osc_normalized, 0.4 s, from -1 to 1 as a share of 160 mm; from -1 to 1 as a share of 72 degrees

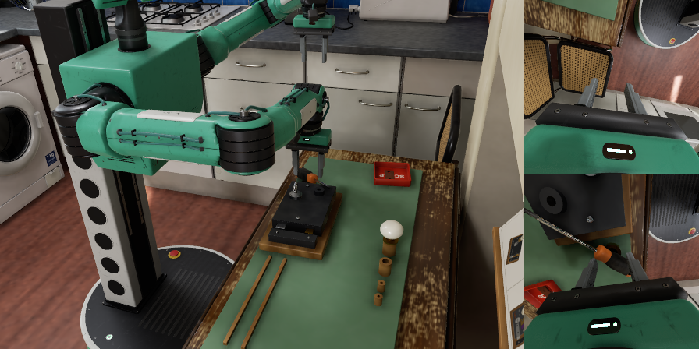R 483 71 809, 0 0 -100, -100 -4 0, 54. L 418 367 1023, 1 0 -100, -100 -5 -1, 50. Base. Camera 786 -1013 1469, -32 80 -51, 94 35 -5

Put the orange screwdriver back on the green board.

[0.015, -0.016, 0.000, -0.074, -0.031, 0.168, 0.02, 0.000, 0.000, 0.000, 0.000, 0.000, 0.000, 0.09, 0.000, 0.000, 0.000]
